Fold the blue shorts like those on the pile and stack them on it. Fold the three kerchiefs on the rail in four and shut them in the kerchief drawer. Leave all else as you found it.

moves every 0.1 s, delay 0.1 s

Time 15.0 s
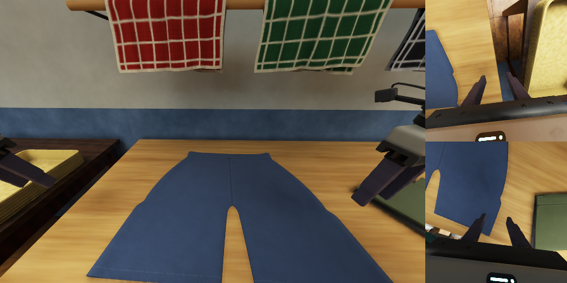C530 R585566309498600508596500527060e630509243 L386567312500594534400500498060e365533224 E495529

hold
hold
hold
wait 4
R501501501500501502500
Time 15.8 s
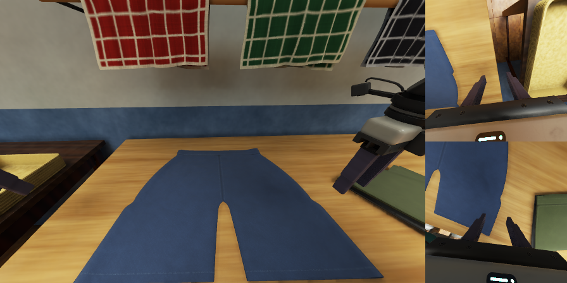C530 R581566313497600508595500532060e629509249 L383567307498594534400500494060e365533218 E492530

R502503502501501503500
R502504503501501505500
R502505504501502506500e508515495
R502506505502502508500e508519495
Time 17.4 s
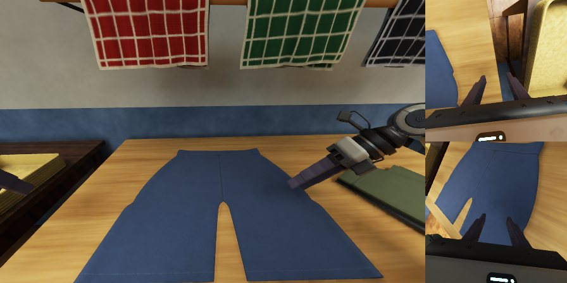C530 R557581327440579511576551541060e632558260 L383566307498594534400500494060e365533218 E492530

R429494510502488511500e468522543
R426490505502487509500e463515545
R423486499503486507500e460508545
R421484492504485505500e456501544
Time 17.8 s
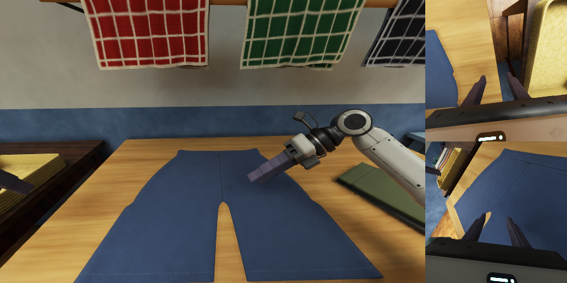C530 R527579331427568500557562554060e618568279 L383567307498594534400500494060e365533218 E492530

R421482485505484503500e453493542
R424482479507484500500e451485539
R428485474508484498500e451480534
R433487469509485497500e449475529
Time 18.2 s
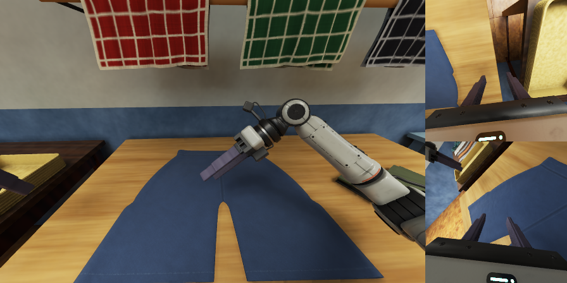C530 R492571324426566486540559570060e596565298 L383567307498594534400500494060e365533218 E492530

R438491466509485495500e451472523
R445495465510486494500e451468518
R452499465512487493500e454468512
R459503466512489492500e457469507
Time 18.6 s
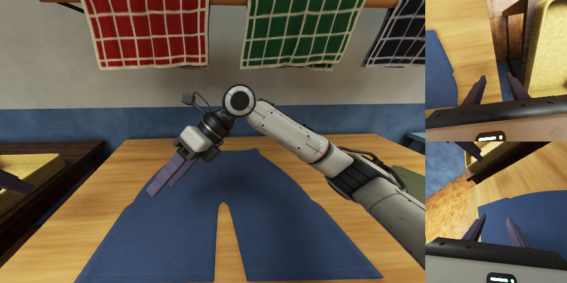C530 R465567309436574480525545586060e573553309 L383567307498594534400500494060e365533218 E492530

R465506469512490492500e459468503 Le500501500
R471509472512491492500e464470499
R476510476512492493500e467472496
R481510480511493493500e470475494
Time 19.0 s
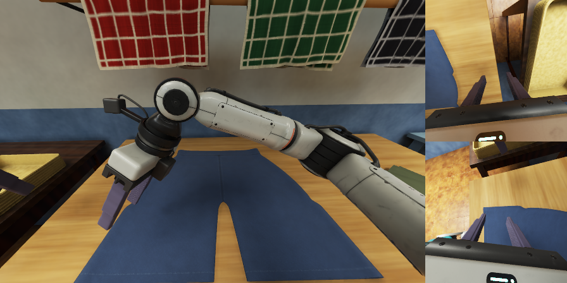C530 R449570295449585486515525596060e555538310 L383567307498594534400500494060e365533218 E492530

R485511484510494494500e474478493
R488511487509495495500e477481492
R491509490508496495500e483486493
R494507493507497496500e486489494
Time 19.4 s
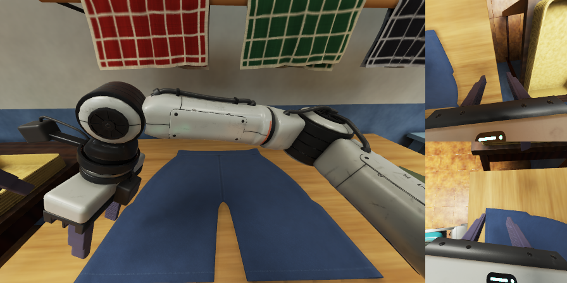C530 R442575288458591495507508599060e542528307 L383567307498594534400500494060e365533218 E492530

R496505496505498498500e490491495
R498504497503498499500
R499502499501499499500
hold
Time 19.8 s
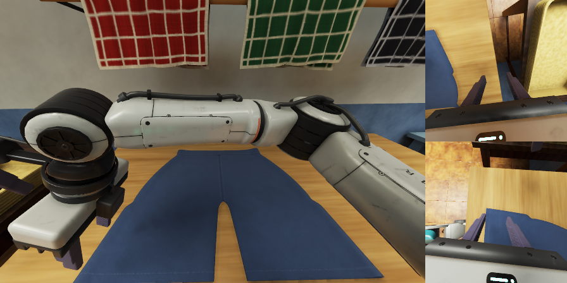C530 R440577285462593501504500600060e538524305 L383566307498594534400500494060e365533218 E492530

hold
R499502500500500500495
R493514500
R486527501500500501490
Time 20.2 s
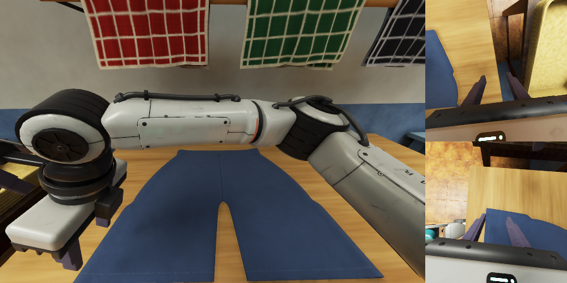C530 R440578285463593502504500600060e537524304 L383566307498594534400500494060e365533218 E492530

R483533501
R485531501
R491519501500500500500
hold
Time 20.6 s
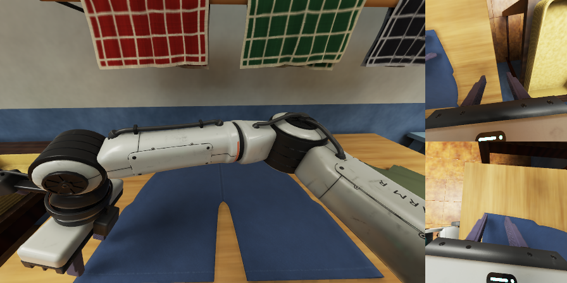C530 R434590286462593501503500600050e532531304 L383566307498594534400500494060e365533218 E492530

hold
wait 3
R500500500
R500501500
R500503500
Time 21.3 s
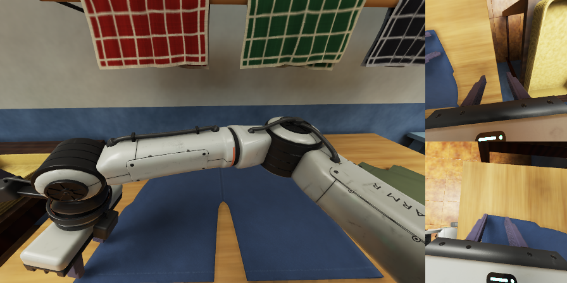C530 R433592286462593501503500600050e531532304 L383566307498594534400500494060e365533218 E492530

R500504500
R500504500
R500504500
R500504500
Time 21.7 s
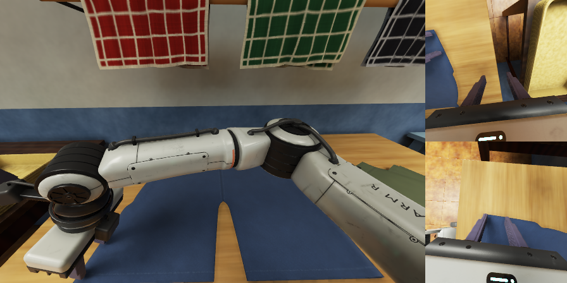C530 R433594286462593501503500600050e531533304 L383566307498594534400500494060e365533218 E492530

R500504500
R500504500
R500504500
R500505500e500499500
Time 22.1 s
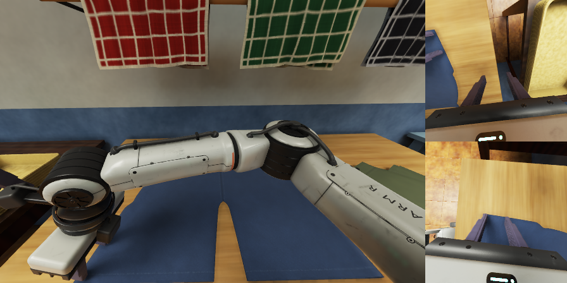C530 R433595286462593501503500600050e531534304 L383566307498594534400500494060e365533218 E492530

R500505500
R500504500
R500504501
R500500500
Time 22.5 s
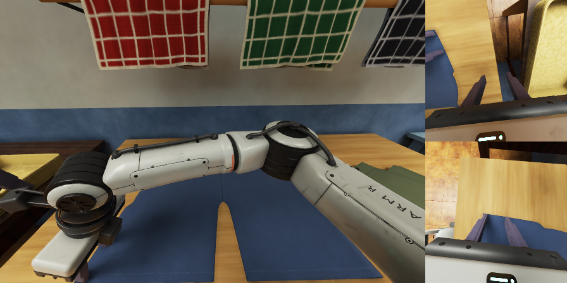C530 R433597286462592501503500600050e531534304 L383567307498594534400500494060e365533218 E492530

hold
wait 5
R500502500
hold
R500502500
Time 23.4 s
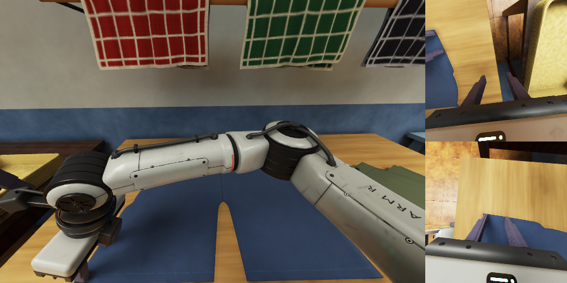C530 R433597286462593501503500600050e531534304 L383567307498594534400500494060e365533218 E492530

R500503500
hold
R500503500500500500494
hold
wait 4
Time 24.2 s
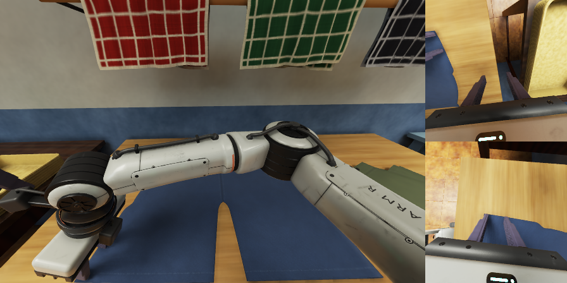C530 R433597286462592501503500600045e531534304 L383567307498594534400500494060e365533218 E492530

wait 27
R500504500
hold
R500503500500500499497
R500503500500500499490
R500503500500500500490
hold
R500503500500500500509
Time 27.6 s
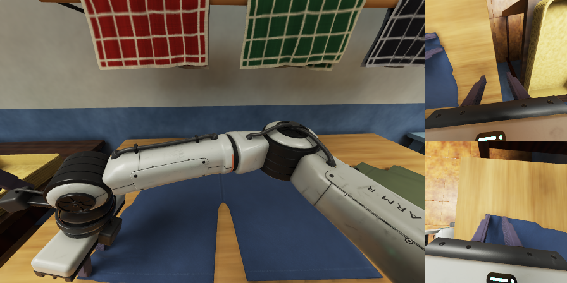C530 R433597286462593501504500600035e531534304 L383567307498594534400500494060e365533218 E492530

hold
hold
hold
hold
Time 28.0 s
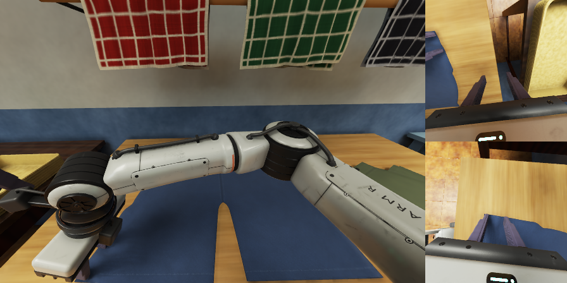C530 R433597286462592501503500600044e531534304 L383567307498594534400500494060e365533218 E492530

R500504500500500499495
hold
R500504500500500500495
R500504501500500500497
hold
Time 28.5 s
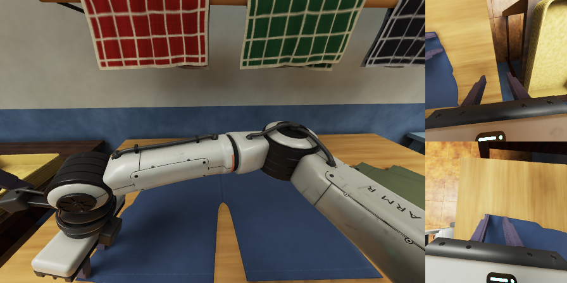C530 R433597286462592501503500600036e531534304 L383567307498594534400500494060e365533218 E492530

hold
R500503501500500499496
hold
R500503500500500500494
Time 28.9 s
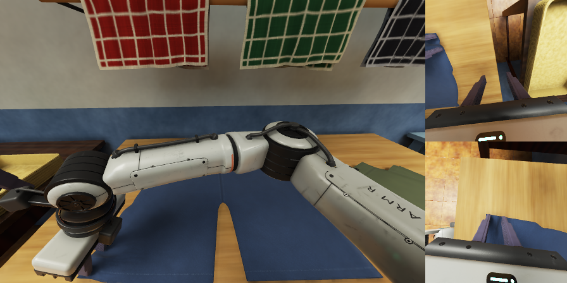C530 R433597286462593501503500600032e531534304 L383567307498594534400500494060e365533218 E492530

hold
R500504500500500500497
hold
R500503500500500499496
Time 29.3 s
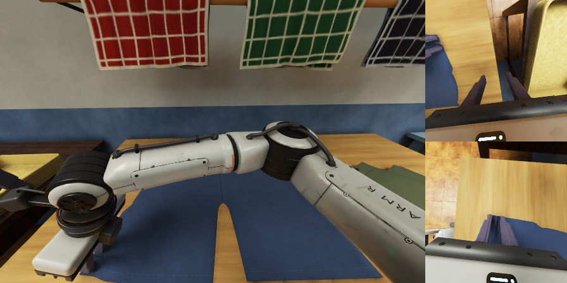C530 R433597286462592501504500600024e531534304 L383567307498594534400500494060e365533218 E492530

hold
R500503500500500500494
hold
R500503499500500500493
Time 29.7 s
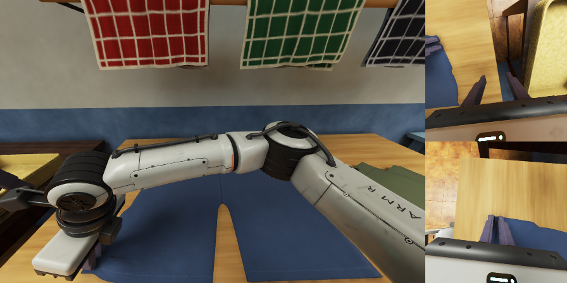C530 R433597286462593501504500600015e531534304 L383567307498594534400500494060e365533218 E492530

R500503499500500500493
hold
hold
R500503499499500499500
hold
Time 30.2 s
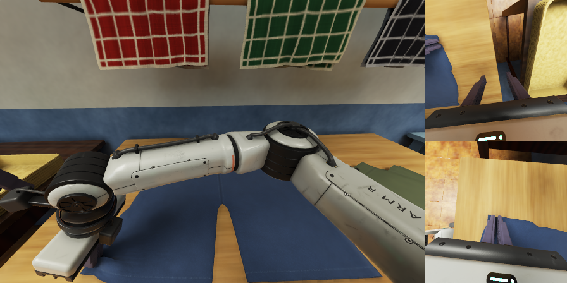C530 R433597286462592502504500600008e531534304 L383567307498594534400500494060e365533218 E492530

hold
hold
hold
R500504499
hold
R500503499
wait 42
R501498499
R502492499
R503483500500500500495
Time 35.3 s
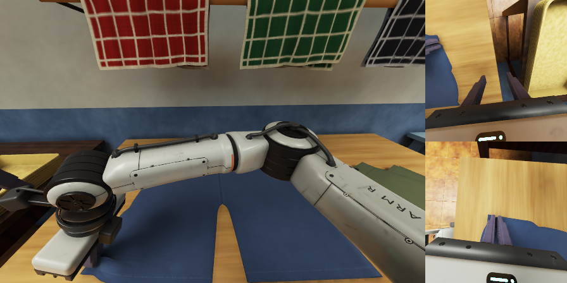C530 R433597286463593501504500600007e531534304 L383567307498594534400500494060e365533218 E492530

R506476500
R508475501500500501500
R511476502500501502500
R512477502
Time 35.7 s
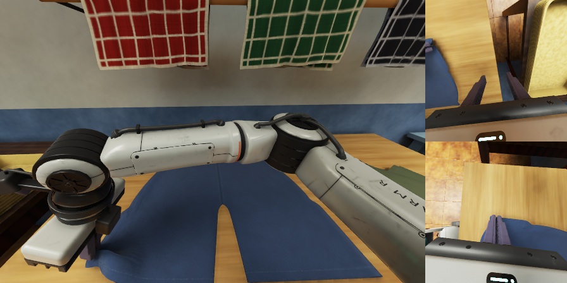C530 R436588286462593501504500600004e534530305 L383567307498594534400500494060e365533218 E492530

R514478503500501501500
R516480504500501501500
R517481503500501502500e520490503
R518482503500501502500
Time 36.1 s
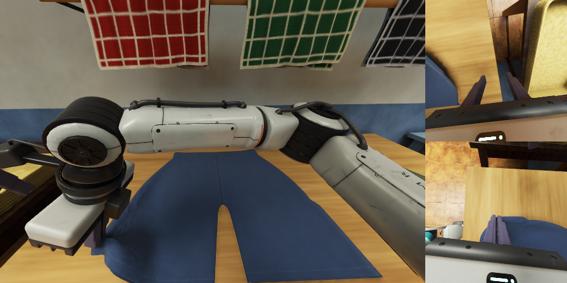C530 R442578287460591502506500600004e541526306 L383567307498594534400500494060e365533218 E492530

R519482503500501501500
R520484504500501501500
R521485503
R522487503500500501500
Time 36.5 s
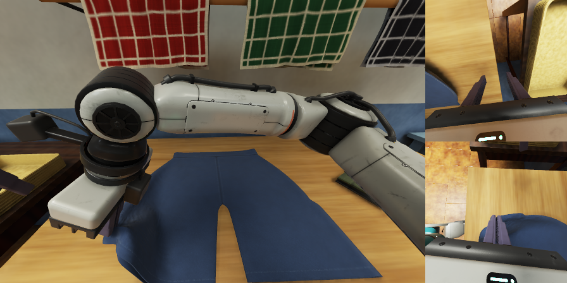C530 R450570289457590503507500600004e550523307 L383567307498594534400500494060e365533218 E492530

R522487503500500501500
R523488503500501501500
R523489502500501501500
R524491502500500501500
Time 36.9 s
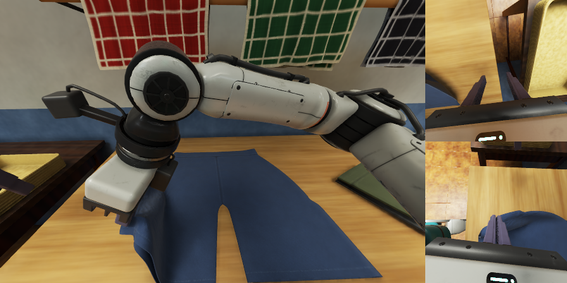C530 R460564290455589504508500600004e560522308 L383567307498594534400500494060e365533218 E492530

R524493502500500501500e526500498
R520495502e522498497
R514496502
R507498501500500500500
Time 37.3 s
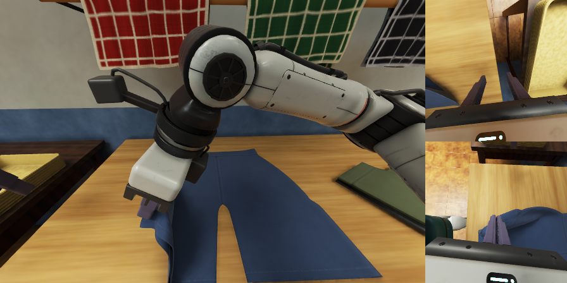C530 R470561292453588504508500600004e571522307 L383567307498594534400500494060e365533218 E492530

hold
hold
hold
hold
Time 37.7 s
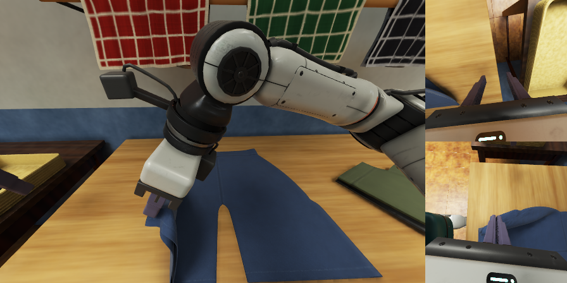C530 R472560292453588504508500600004e573522307 L383567307498594534400500494060e365533218 E492530

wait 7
R499500500 L501500501 B500500498
R498500499 L502500502 B500500495
R498500499 L503500503500501500500 B500500493
R498500499500499500500 L503500504 B500500490
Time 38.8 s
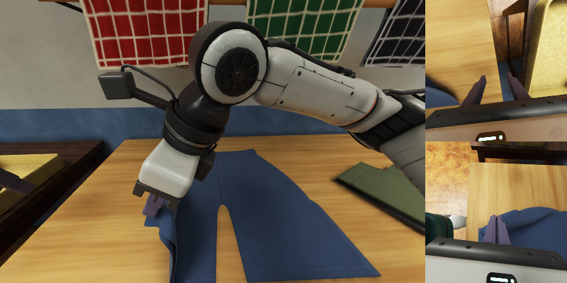C530 R471560292454588504508500600004e572522307 L383567308498594534400500494060e365533218 E492530

R496500499500498500500 L503500505500501500500 B500500488
R495500498500498500500 L504500505500501500500 B500500486
R494500497500498500500 L504500504500501500500 B500500484
R493499497500498500500 L503500503500501500500 B500500482
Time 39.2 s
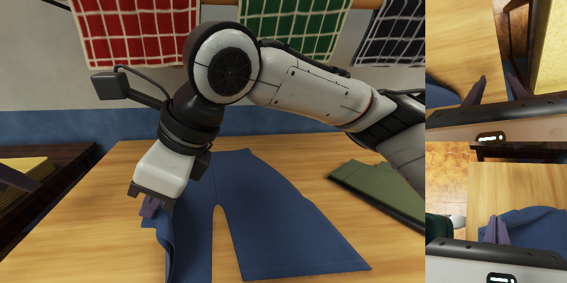C530 R470560291454588503506500600004e571522307 L385567310499594534400500496060e365532220 E492530

R492499497500497500500 L503500503500501500500 B500500481
R491500496500496500500 L503500503500501500500 B500500480
R490500495500496501500 L502499503 B500500478
R490500495500497501500 L502499503 B500500477
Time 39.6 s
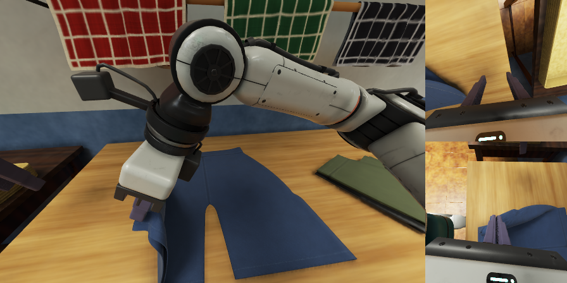C530 R466560290454589501502500600004e567522308 L386567311499594534400500497060e365531221 E492530

R489500495500496500500 L502500502 B500500477
R489500494500496500500 L501500501500501500500 B500500477
R488500493500496500500 B500500477
R489500493500496500500 L500500500 B500500477
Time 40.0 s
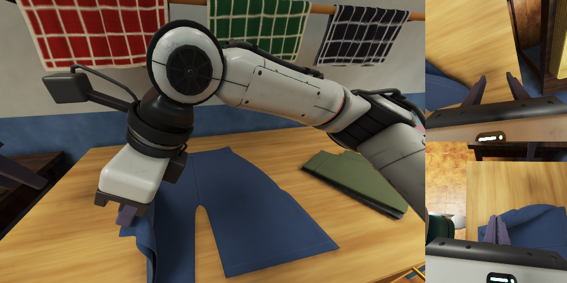C530 R461560287453588498496500600004e562522308 L387566312499594534400500498060e366531222 E492530

R489500493500496500500 B500500478
R489500494500496500500 L499500499 B500500479
R489499493500495500500 L498500498 B500500480
R490500493500496500500 L498500498501499500500 B500500482
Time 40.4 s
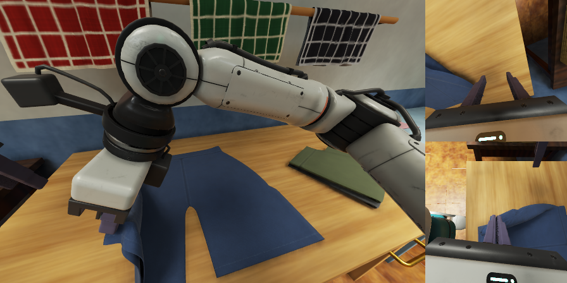C530 R456560284453588495489500599004e557523308 L387566312499594534400500498060e366531222 E492530

R491500494500496500500 L498500498 B500500483
R491500494500497500500 L498500497500499500500 B500500485
R492500494500497500500 L498500497 B500500487
R493500494500497501500 L497500497500499500500 B500500490
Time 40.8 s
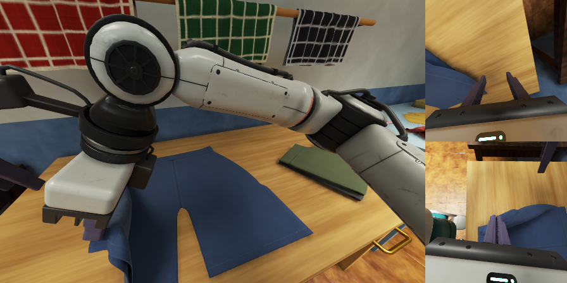C530 R452560281454588492483500599004e552523307 L386567311499594535400500497060e365531221 E492530

R494499496500498500500 L497500496 B500500492
R495499496500498500500 L497500495500499500500 B500500494
R496500496500498500500 L496500495 B500500496
R497500498 L496500496500499500500
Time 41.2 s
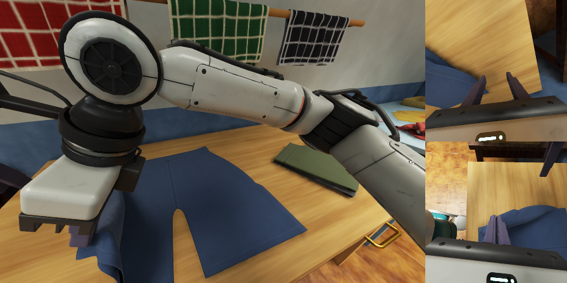C530 R449560279454588490479500598004e549523307 L384567309498594535400500496060e365532219 E492530

R497500499500499500500 L497500496
R498500499 L497500496500499500500
hold
R500500499
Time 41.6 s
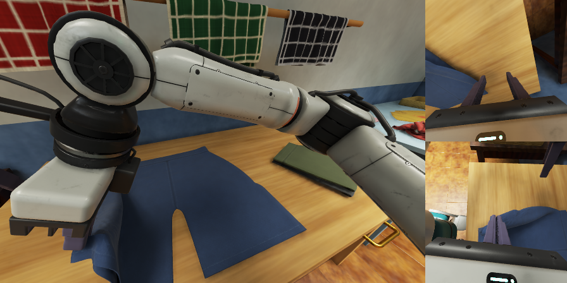C530 R448560278454588489478500597004e548523307 L383567307498594535400500494060e365533218 E492530

hold
hold
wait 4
L501504508500503500500
L503509517500507500496
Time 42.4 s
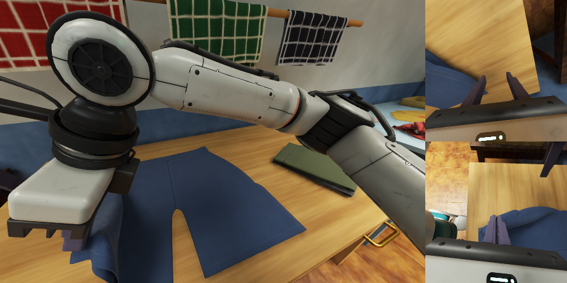C530 R448560278454588490478500597004e548523307 L383567307498594535400500495060e365533218 E492530

L505515526501511500500
L507517533501514500493
L509518536501515500500
L510518536502515500492
